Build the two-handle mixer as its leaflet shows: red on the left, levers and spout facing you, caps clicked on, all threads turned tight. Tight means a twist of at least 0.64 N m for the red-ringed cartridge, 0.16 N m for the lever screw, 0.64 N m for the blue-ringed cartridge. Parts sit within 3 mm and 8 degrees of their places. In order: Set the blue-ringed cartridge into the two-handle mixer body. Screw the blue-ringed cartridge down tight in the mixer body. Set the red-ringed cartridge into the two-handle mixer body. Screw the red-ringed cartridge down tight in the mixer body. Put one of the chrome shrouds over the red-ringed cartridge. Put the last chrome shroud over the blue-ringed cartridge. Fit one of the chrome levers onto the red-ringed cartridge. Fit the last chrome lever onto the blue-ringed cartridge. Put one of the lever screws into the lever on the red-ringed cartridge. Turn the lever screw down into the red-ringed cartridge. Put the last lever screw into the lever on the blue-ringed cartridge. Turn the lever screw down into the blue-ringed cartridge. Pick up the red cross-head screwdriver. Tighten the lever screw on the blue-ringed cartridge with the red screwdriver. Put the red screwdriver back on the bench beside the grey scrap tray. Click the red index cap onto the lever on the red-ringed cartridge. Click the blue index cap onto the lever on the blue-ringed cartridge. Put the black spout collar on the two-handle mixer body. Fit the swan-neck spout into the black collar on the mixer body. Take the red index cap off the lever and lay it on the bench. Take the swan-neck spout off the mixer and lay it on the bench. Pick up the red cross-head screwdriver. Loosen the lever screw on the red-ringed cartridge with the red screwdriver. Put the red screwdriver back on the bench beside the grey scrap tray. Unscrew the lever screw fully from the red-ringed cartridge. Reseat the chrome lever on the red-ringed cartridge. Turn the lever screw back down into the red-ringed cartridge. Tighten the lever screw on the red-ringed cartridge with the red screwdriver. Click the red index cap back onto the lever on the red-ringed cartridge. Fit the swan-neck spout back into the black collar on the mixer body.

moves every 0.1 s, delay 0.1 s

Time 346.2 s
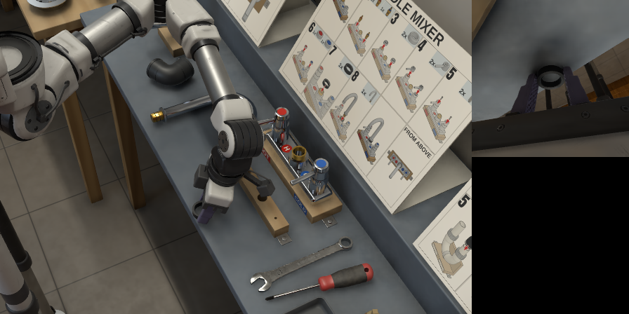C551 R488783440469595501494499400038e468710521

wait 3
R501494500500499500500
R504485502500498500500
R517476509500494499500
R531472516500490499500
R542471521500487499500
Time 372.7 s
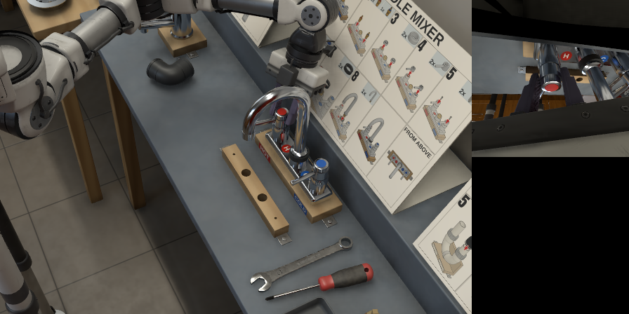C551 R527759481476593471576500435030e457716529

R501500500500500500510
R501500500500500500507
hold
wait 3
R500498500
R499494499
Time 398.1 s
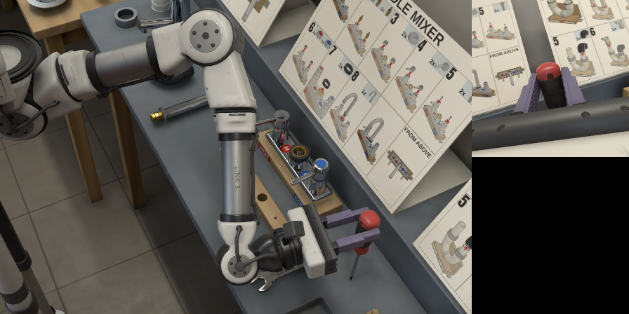C551 R560738403597494525525500403033e494687459

R497512499494501522500
R497512498494501522500
R497512498494501522500e497502522
R497512499494501522500e499510524
R497511499493501521500e499510523
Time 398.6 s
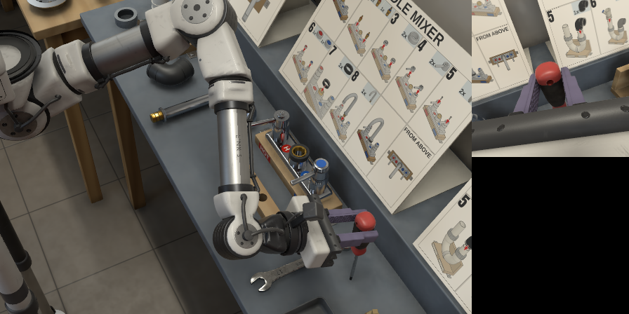C551 R559740403593529525526501403032e491682468

R497511499493501521500e500514520
R497511498494501522500e501518519
R497511498494501522500e501516515
R496510499494501522500
R496510499494501522500
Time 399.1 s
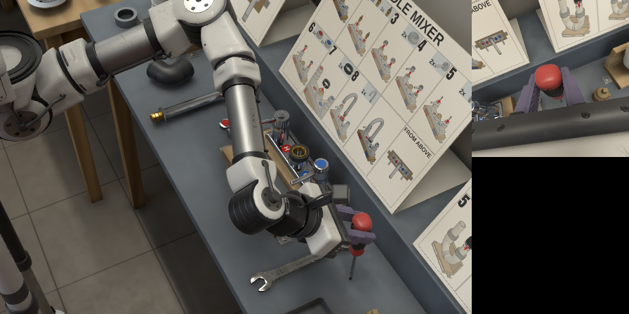C551 R558741402578560520525500403032e491688477

R496510500495500522500
R495509499495500522500
R495509499495501522500
R495508499494501522500
R495508499494501521500
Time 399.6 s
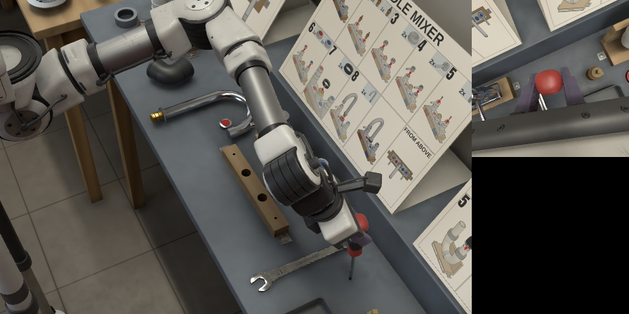C551 R556742402553584513525499403032e492690479

R495507498495501521500
R495507498495501521500e505507491
R495506498494500522500e505507490
R495506499494500521500
R495505498494501521500
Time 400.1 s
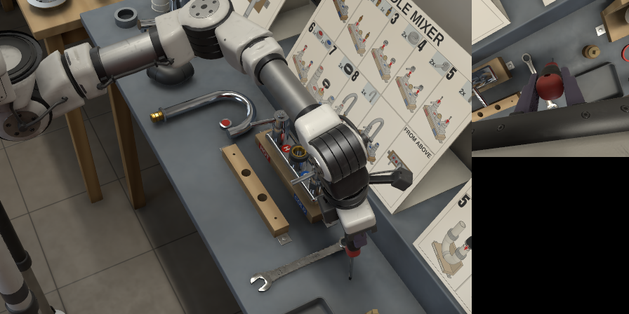C551 R553743401519598505525500403032e494694475

R496504498495501520500
R497498498496500514500
R498490499
R499480499
R499476500
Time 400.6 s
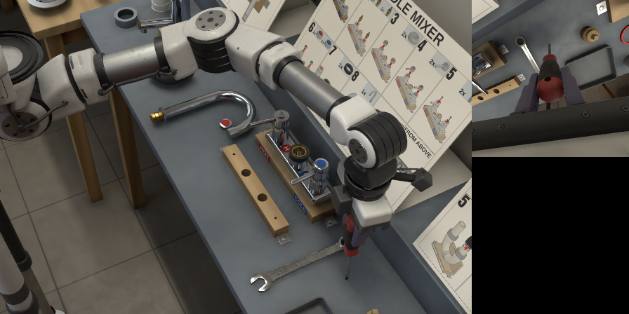C551 R552741401500600500525500403031e495697471

R499484500
hold
hold
hold
R500491500
R500481502500499500500
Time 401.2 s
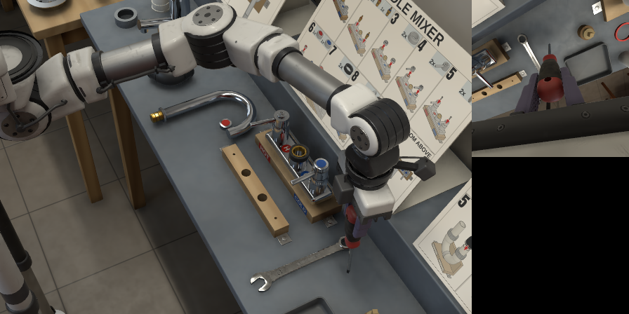C551 R552736401500600500525500403031e495693470

R496466511500494500500
R492457524499489500500
R487457540499486501500
R483465551499485501500
R481474558499485501500
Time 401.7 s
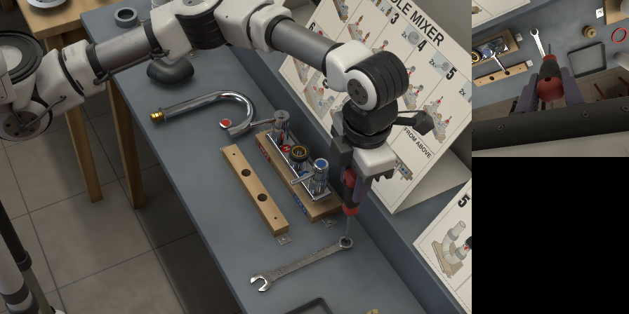C551 R548717413500600499540499409031e488684481

R481480560499485502500
R480484562499485502500
R480486562499485502500
R480487563500485502500
R480488562500485502500
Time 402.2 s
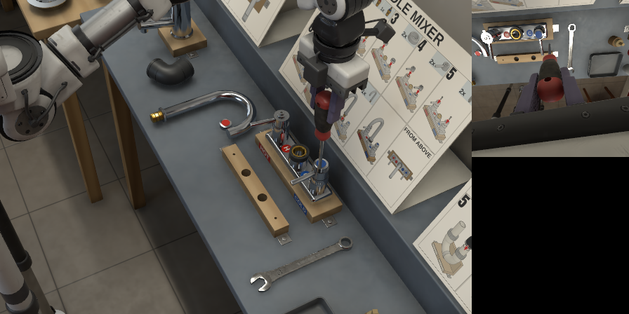C551 R540708441499600496562498421031e477681501

R480490562499485502500
R481494562499485502500
R483501555500486502500
R486508544500488501500
R491513527500492501500
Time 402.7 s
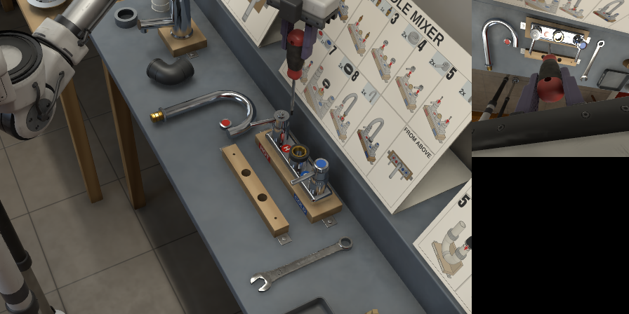C551 R530704473497600494580499440031e459681519

R496515513500495501500
R499511504
hold
hold
hold
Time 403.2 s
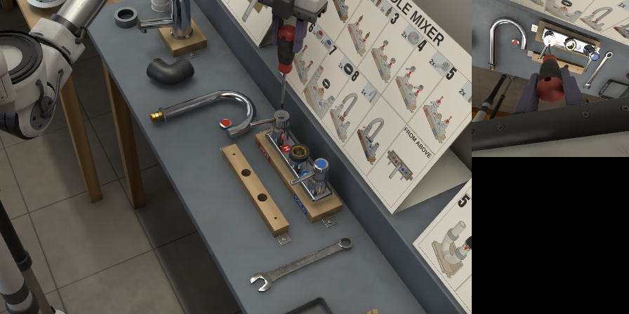C551 R527710481497600494585500447031e454684523

R501505500
R501511501
R501513501
R500510501
R500505500
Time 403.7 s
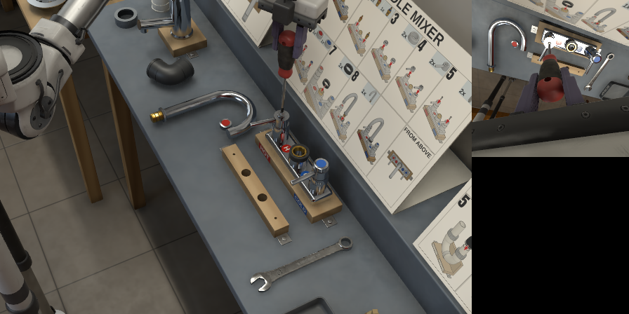C551 R528714481497600494585500447031e454686524

hold
hold
R501503500500486500500
R501505500500473500500
R501505500500466500500
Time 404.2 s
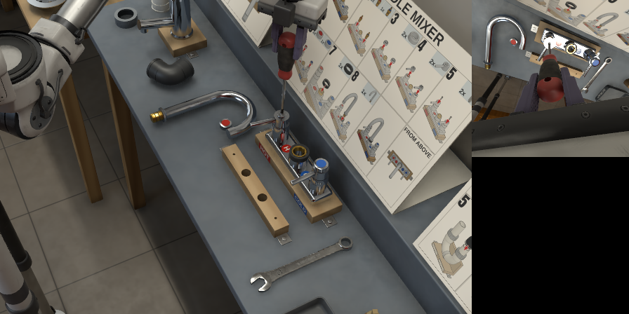C551 R528714481497600494591500458031e454686525

R501505500500465500500
R501505500500465500500
R501505500500464500500
R501505500500457500500
R501505500500449500500
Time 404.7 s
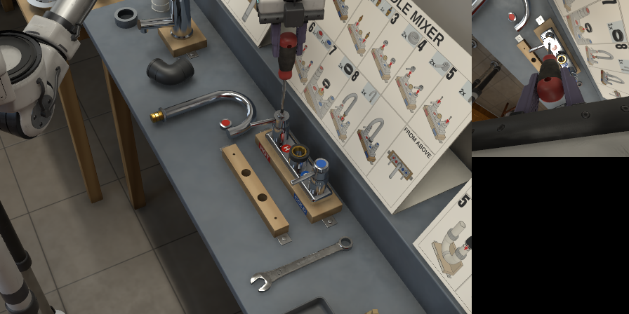C551 R528714481502600493596500528031e449680525

R501505500500445500500e492494501
R501505500500444500500e496498501
R501505500500444500500e499502502
R501505501500444500500e499499500
R501505501500444500500e501501500
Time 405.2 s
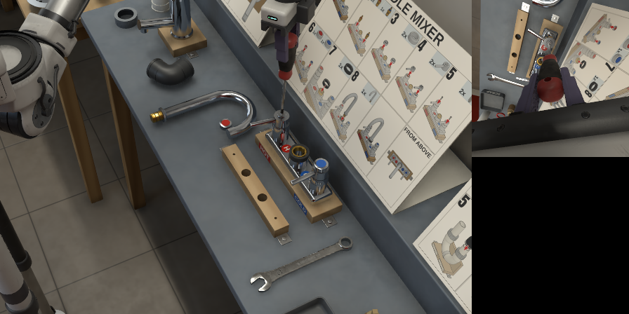C551 R528714481507600497539500592031e447677524

R501505501500444500500e502499498
R501505500500444500500e504500498
R501505500500444500500e503496496
R501505501500444500500e505501498
R501505501500444500500e505499497
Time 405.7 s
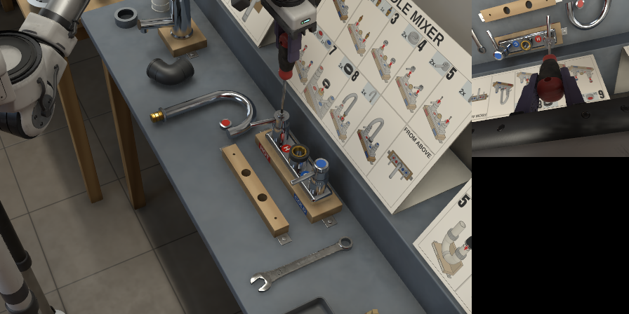C551 R528714481506600504444500583031e448675523

R501505501500444500500e506501497
R500505500500444500500e505500497
R500505501500444500500e503496496
R500505501500444500500e505501498
R500505500500444500500e504501498
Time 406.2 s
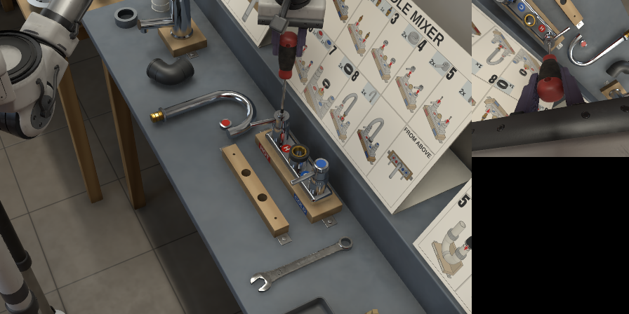C551 R528714481500600506400500498031e450674521

R500505500500448500500e502496496
R501505500500466500500
R501505500500486500500
hold
hold
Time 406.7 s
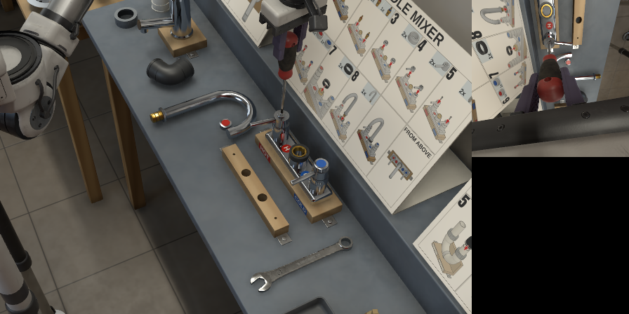C551 R528714481496600506418500442031e451672519

R500502501500504500500
R500498500500507500500
R500490500499508500500
R500482498499509500500
R498480487499524501500
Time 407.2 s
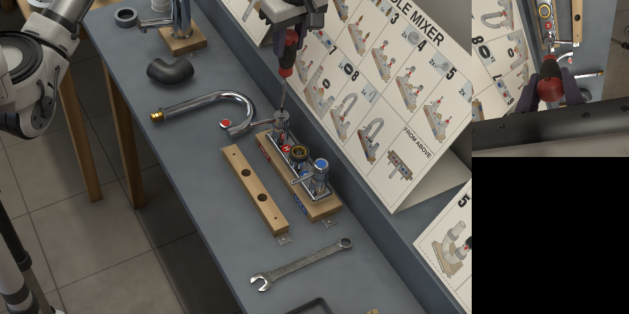C551 R528712481496600505413499450031e451672519

R496484476499541502500
R496492468498550502500
R495499466497551502500
R495505464497551502500e521517496
R495507464498551502500e522519495
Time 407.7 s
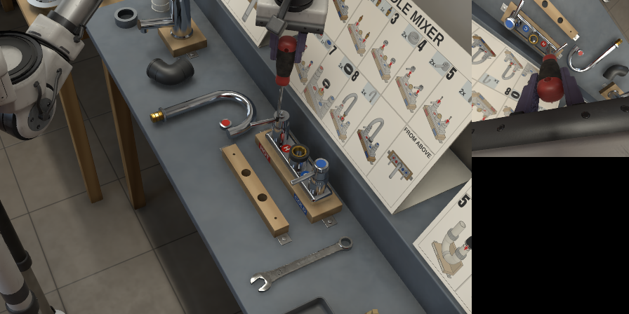C551 R526707467497600505403496523031e456674516

R495509464498551502500
R495509465498551502500
R495510466498551502500e514503489
R495510466498551502500e514503488
R495510465498551502500e516506487
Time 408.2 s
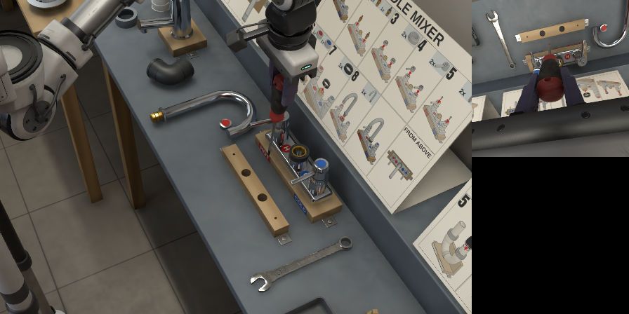C551 R523711449498600504460496592031e467681512

R495511465498551502500e515503486
R496511466498551502500e516504484
R495510465498552501500e517508484
R495511465498552501500e515503483
R495511466498551501500e515504482
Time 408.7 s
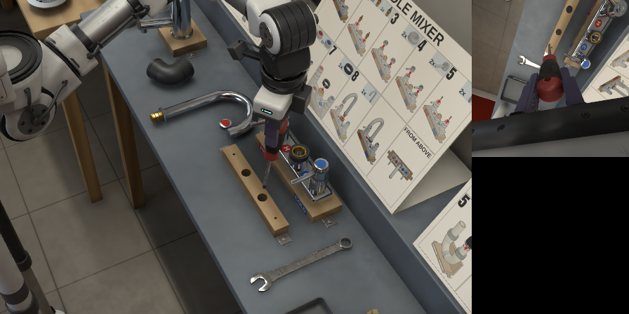C551 R520717430499600503550498587031e475684504

R495511466498551501500e518510480
R495511465498551501500e515505480
R496512465498551501500e514502479
R495512466499551501500
R495513467499552501500e514507477
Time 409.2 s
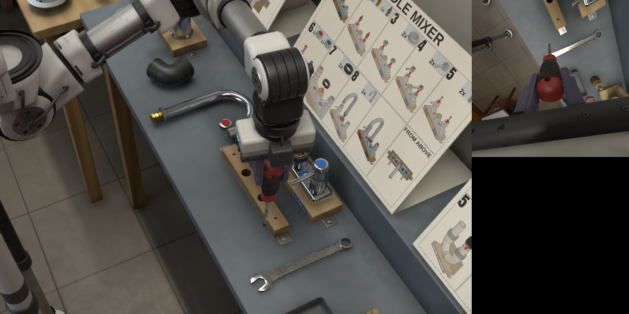C551 R518723412499600501599501513031e483685494

R496514467499552500500e511503478
R496515468498551500500e512508478
R495518469499551500500
R496522472499551500500e511512481
R497525476499549500500e507506485
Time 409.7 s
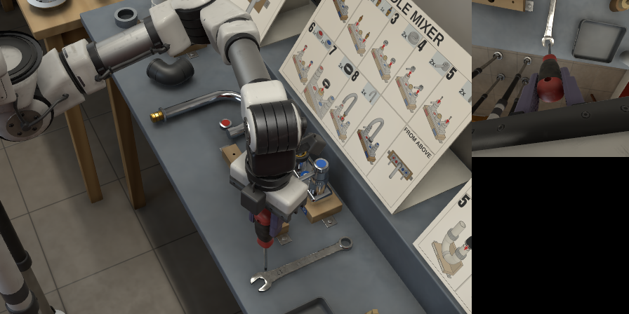C551 R515733394500600500562500422031e491692480

R498523486499537500500
R499519494499524500500
R501510500500512500500
hold
R500500500
